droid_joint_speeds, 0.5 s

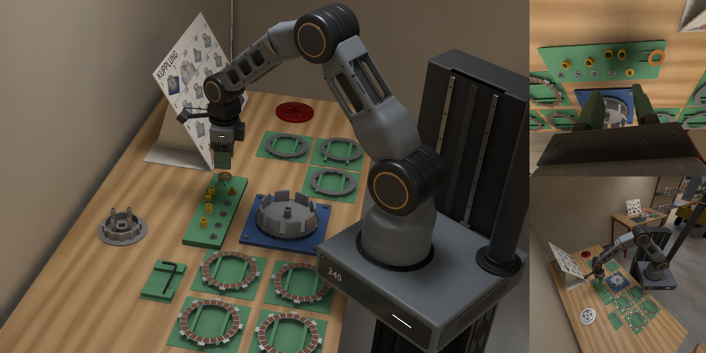R joints 84 37 98 1 46 -37, 110 -477 134, 1 1 -100, -74 -68 -1, 45. Torso joints 591. Base. Camera 1065 645 1088, -58 -59 -56, -73 68 4

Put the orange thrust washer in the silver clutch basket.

[0.21, 0.55, -0.58, -0.01, 0.04, 0.05, 0.53, 0.000, 0.000, 0.000, 0.000]
